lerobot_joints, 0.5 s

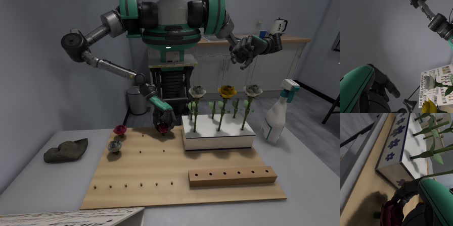R joints 59 55 -96 119 23 -36 10, 405 -86 842, 40 -13 -91, 31 95 0, 45, tips 15 16 124, 24 76 125, 6 76 125, -10 40 63, -21 40 56. L joints -11 43 18 124 121 -57 -108, 416 197 1108, 73 -52 -45, 25 81 -53, 10, tips 15 -29 124, 15 -65 125, 6 -43 74, -10 -40 66, -22 -39 59. Torso joints 331. Base. Camera 961 -97 1272, -84 6 -54, 9 100 -3
{"right_j1.pos": 59.1, "right_j2.pos": 55.1, "right_j3.pos": -95.7, "right_j4.pos": 118.6, "right_j5.pos": 22.9, "right_j6.pos": -36.1, "right_j7.pos": 10.4, "right_grip.pos": 47, "right_thumb_x.pos": 15.4, "right_thumb_y.pos": 15.9, "right_thumb_z.pos": 124.5, "right_index_x.pos": 23.6, "right_index_y.pos": 75.9, "right_index_z.pos": 125.3, "right_middle_x.pos": 5.9, "right_middle_y.pos": 75.7, "right_middle_z.pos": 125.2, "right_ring_x.pos": -9.8, "right_ring_y.pos": 40.2, "right_ring_z.pos": 62.6, "right_little_x.pos": -20.9, "right_little_y.pos": 39.6, "right_little_z.pos": 56.3, "left_j1.pos": -11.5, "left_j2.pos": 43.1, "left_j3.pos": 18.4, "left_j4.pos": 123.7, "left_j5.pos": 121.3, "left_j6.pos": -56.7, "left_j7.pos": -107.7, "left_grip.pos": 11, "left_thumb_x.pos": 14.7, "left_thumb_y.pos": -28.8, "left_thumb_z.pos": 123.9, "left_index_x.pos": 14.9, "left_index_y.pos": -65.0, "left_index_z.pos": 125.4, "left_middle_x.pos": 6.5, "left_middle_y.pos": -43.2, "left_middle_z.pos": 73.9, "left_ring_x.pos": -9.8, "left_ring_y.pos": -40.0, "left_ring_z.pos": 65.9, "left_little_x.pos": -21.5, "left_little_y.pos": -39.4, "left_little_z.pos": 59.3, "t1.pos": 330.6, "forward.pos": 0.0, "left.pos": 0.0, "turn_left.pos": 0.0}

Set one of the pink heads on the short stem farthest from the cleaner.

{"right_j1.pos": 63.9, "right_j2.pos": 57.8, "right_j3.pos": -94.5, "right_j4.pos": 124.3, "right_j5.pos": 29.7, "right_j6.pos": -39.9, "right_j7.pos": 7.8, "right_grip.pos": 30, "right_thumb_x.pos": 17.0, "right_thumb_y.pos": 49.2, "right_thumb_z.pos": 115.4, "right_index_x.pos": 21.7, "right_index_y.pos": 59.2, "right_index_z.pos": 122.4, "right_middle_x.pos": 6.0, "right_middle_y.pos": 57.3, "right_middle_z.pos": 120.4, "right_ring_x.pos": -9.7, "right_ring_y.pos": 41.1, "right_ring_z.pos": 56.9, "right_little_x.pos": -21.2, "right_little_y.pos": 40.9, "right_little_z.pos": 52.2, "left_j1.pos": -11.5, "left_j2.pos": 43.1, "left_j3.pos": 18.4, "left_j4.pos": 123.7, "left_j5.pos": 121.3, "left_j6.pos": -56.7, "left_j7.pos": -107.7, "left_grip.pos": 10, "left_thumb_x.pos": 14.7, "left_thumb_y.pos": -29.0, "left_thumb_z.pos": 123.9, "left_index_x.pos": 14.6, "left_index_y.pos": -65.2, "left_index_z.pos": 125.3, "left_middle_x.pos": 6.4, "left_middle_y.pos": -43.3, "left_middle_z.pos": 74.1, "left_ring_x.pos": -9.8, "left_ring_y.pos": -40.0, "left_ring_z.pos": 66.0, "left_little_x.pos": -20.9, "left_little_y.pos": -39.7, "left_little_z.pos": 58.4, "t1.pos": 330.6, "forward.pos": 0.0, "left.pos": 0.0, "turn_left.pos": 0.0}
